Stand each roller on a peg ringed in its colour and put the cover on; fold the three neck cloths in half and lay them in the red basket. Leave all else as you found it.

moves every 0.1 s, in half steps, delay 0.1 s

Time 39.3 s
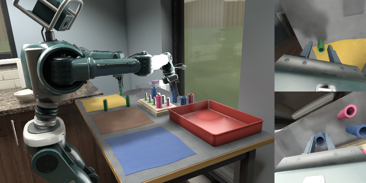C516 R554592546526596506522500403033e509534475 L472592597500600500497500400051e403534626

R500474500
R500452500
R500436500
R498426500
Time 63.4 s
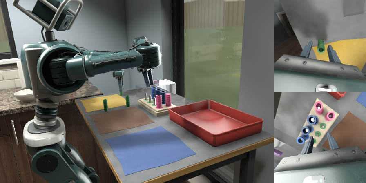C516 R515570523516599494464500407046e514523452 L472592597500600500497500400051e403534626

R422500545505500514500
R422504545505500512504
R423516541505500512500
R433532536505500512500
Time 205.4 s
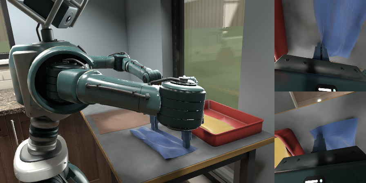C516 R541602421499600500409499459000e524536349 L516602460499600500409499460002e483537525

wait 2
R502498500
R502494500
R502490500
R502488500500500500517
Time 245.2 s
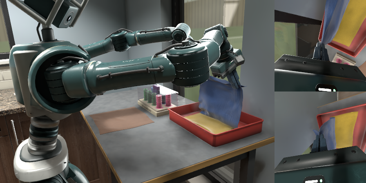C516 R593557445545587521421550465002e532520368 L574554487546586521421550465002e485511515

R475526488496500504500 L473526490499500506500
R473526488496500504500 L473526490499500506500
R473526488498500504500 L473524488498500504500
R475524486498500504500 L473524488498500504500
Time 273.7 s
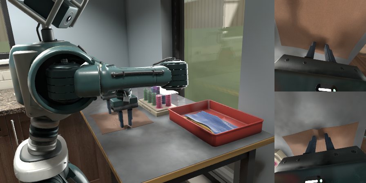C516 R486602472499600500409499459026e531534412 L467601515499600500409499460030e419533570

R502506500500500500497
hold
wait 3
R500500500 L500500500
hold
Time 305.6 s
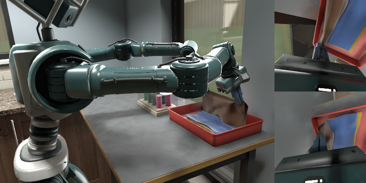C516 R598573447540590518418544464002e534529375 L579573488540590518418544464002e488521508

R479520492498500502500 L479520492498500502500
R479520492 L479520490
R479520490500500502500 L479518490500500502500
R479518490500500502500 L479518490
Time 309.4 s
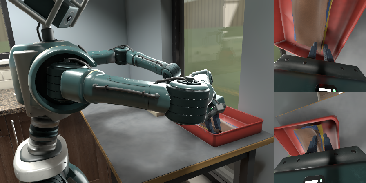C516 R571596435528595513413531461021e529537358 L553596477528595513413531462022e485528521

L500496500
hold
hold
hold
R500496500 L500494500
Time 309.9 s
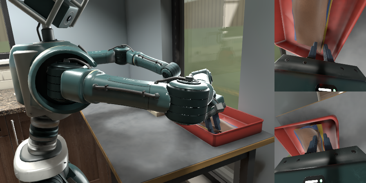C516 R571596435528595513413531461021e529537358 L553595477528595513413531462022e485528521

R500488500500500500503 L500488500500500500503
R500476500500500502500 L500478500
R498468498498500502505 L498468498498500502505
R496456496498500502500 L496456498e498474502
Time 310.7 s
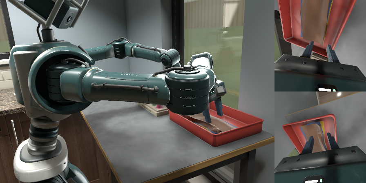C516 R569580434526596512412528461049e529531357 L550580476526596511412528461049e484520522

R484446483498500504522 L481446494498500504522
R486450483498500504500 L481452494498500504500
R489458485498500504509 L484460495498500504509
R491472491 L488472497
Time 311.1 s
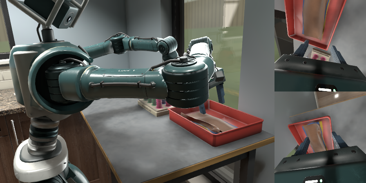C516 R566569430523597510412525461079e528526355 L546569475523597510411525461080e482514523

R495484494 L494482499
R500492498 L498492498
R500498500 L500498500
hold
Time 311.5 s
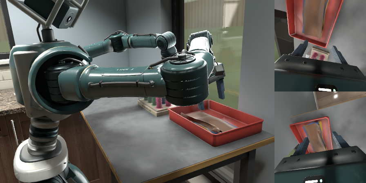C516 R566565429522597510411525461080e527525354 L545565474522597510411524461080e482512524

hold
R502504500500500500497 L496500500
R504508502500500502487 L490496499500500502503
R508514503498500502500 L480492498498500504500
R510518505498500502484 L469490495498500504506e491484511
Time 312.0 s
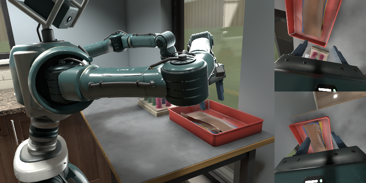C516 R566567429521597510411524461067e527525354 L543565474521597510411523461083e482512524

R513524507 L459486494496500504500
R512528505500500500483 L453482494497500506504
R515528507500500502500 L449480494497500508500
R515528507498500502483 L447480493497500508504
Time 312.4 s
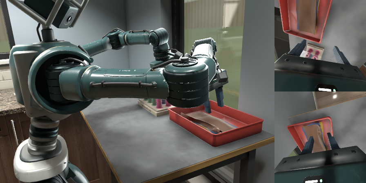C516 R569572430520597509411523461042e528527356 L534561473518598508410519460092e479509527

R515528507 L445482495497500508500
R515528507500500502483 L444482499497500508503
R515528507500500502500 L444484503497500508500
R515528507498500502488 L444488505497500506503
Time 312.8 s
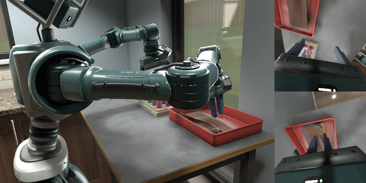C516 R572578432519598509411521460016e530529359 L522557473512599505409513460099e476507532

R513530507 L447490511499500506500e478490526
R510530505500500502493 L447490515499500506500e476490528
R506530501500500502500 L445492519497500506500e475496530
R502532500498500502500 L448496521497500506504e473500533
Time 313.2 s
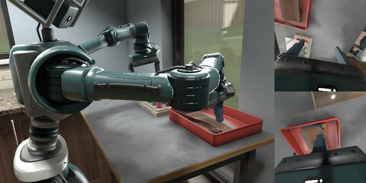C516 R575585433517598508410519460000e531532362 L510555475508600503409509460102e471506538

R496532498498500502500 L450498522
R494532497498500502500 L448496525498500504500
R492532497498500504500 L448496525499500506500
R494530499 L450496522499500506503
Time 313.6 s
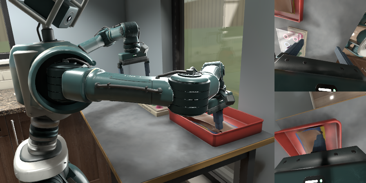C516 R574592433515599507410516460000e531534362 L498554480505600502409505460106e465506546

R496528498500500502500 L454496522498500504500
R498524498498500502500 L456496520498500504500
R500518500 L463498515498500504500
R500514500 L473500512
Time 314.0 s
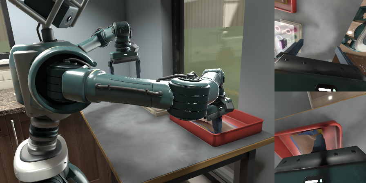C516 R573598432513599506410514460000e531537363 L488553485502600500409502460109e458507552

R500512500 L483500510500500502500
R500506500500500502500 L488498505
L494498503500500502500
R498502500 L500500500
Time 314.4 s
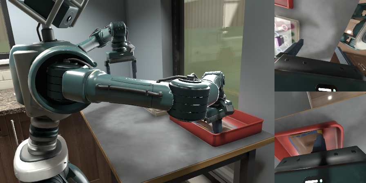C516 R573600432512599506409514460000e531538363 L484553487500600500409500460109e455507554

hold
hold
R500496500
R500490500
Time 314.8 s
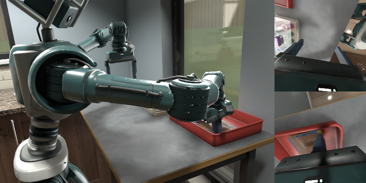C516 R573600432512599506409514460000e531538363 L484553487500600500409500459109e455507554

R500478500
R500466500
R498454500
R496444498500500500511
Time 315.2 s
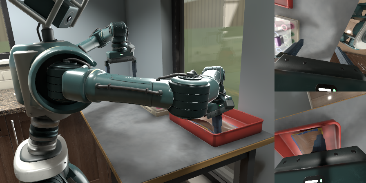C516 R573594432512599506409514460000e531536363 L485553487500600500409500459109e455507554

R492438495
R485434493500500502529
R479434492498500502500
R471436489498500502530
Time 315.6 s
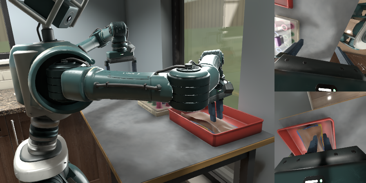C516 R570580431512599506409513460024e530531361 L485553487500600500409500459109e455507554

R465440485498500504500
R458446482498500504525e490470479
R450456480498500504500e488476475 Le496494500
R444464479498500504516
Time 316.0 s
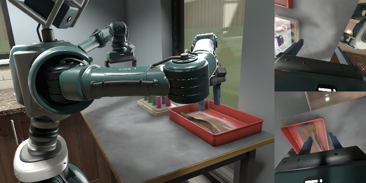C516 R562568428510599505409511460060e529525357 L485553487500600500409500459109e455507554

R440472477498500504500
R438478475498500504509
R438482477498500504500
R436482478497500506509
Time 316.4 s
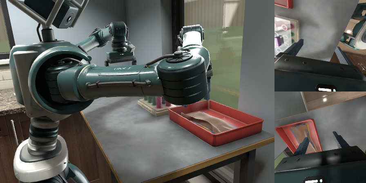C516 R548562423507600504409508460080e525523350 L485553487500600500409500459109e454506554

R436482476
R436484476498500504508
R436484476499500506500
R436482476499500506507
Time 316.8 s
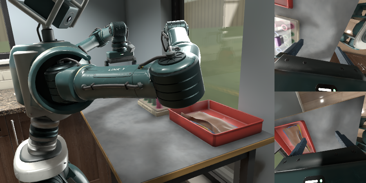C516 R534558417504600502409504459097e522522345 L485553487500600500409500459109e454506554

R440484477498500504500
R446486481498500504504e484486481
R456488484e487488485
R465490487498500502500
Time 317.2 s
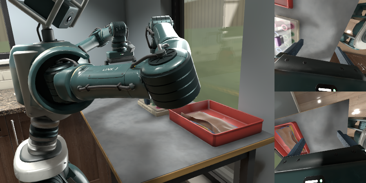C516 R521554412501600501409501460108e518520340 L485553487500600500409500459109e454506554

R477494492
R488496495
hold
R498500500500500502500
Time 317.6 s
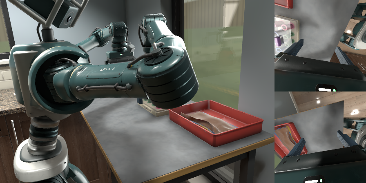C516 R517553411501600500409501460108e517520338 L485553487500600500409500459109e454506554

hold
hold
hold
hold
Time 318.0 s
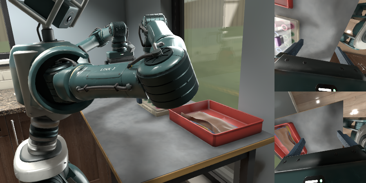C516 R517553411500600500409500460108e517520338 L485553487500600500409500459109e454506554

hold
hold
hold
hold
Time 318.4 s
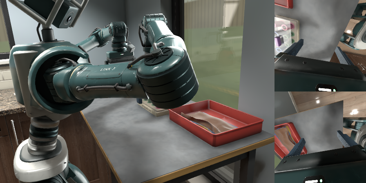C516 R517553411500600500409500460108e517520338 L485553487500600500409500459109e454506554

hold
hold
hold
hold
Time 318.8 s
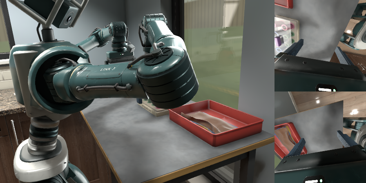C516 R517553411500600500409500460108e517520338 L485553487500600500409500459109e454506554

done
